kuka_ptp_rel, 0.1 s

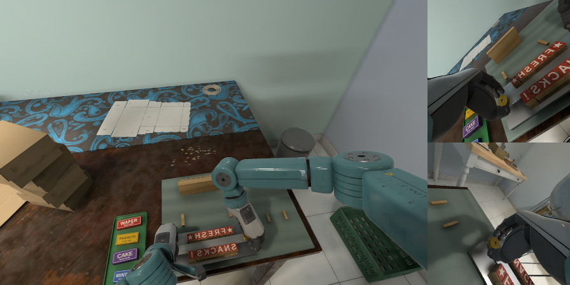R joints 61 22 -93 83 86 -98 -137, 326 -154 803, 0 0 -100, -94 -35 0, 30, tips 15 24 124, 23 69 125, 7 69 126. L joints 10 21 -60 116 -18 -84 65, 328 67 803, 0 -1 -100, -100 -4 0, 30, tips 15 -24 124, 24 -69 125, 7 -69 125. Torso joints 364. Base. Camera 129 -14 1421, 69 -12 -72, -18 -98 0

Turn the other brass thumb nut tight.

R: PTP_REL {A1 0.57, A2 -1.10, A3 -1.78, A4 0.83, A5 -2.10, A6 -1.04, A7 -3.83}
R: GRIP(29.4)
L: PTP_REL {A1 -0.90, A2 -3.12, A3 1.11, A4 -1.97, A5 -3.10, A6 -3.24, A7 3.72}
L: GRIP(29.4)
